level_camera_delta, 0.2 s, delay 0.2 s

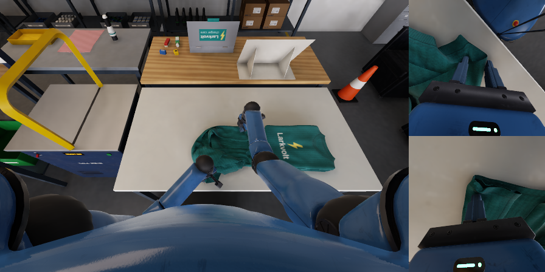R 238 828 527, 0 100 9, 34 8 -94, 0. L 12 828 227, 5 100 4, -85 6 -52, 39. Base. Head 0 60. Camera 846, 0 87 50, 100 0 0

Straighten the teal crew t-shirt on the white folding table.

R500502500500500500504 L502503501500500500494 B500500500
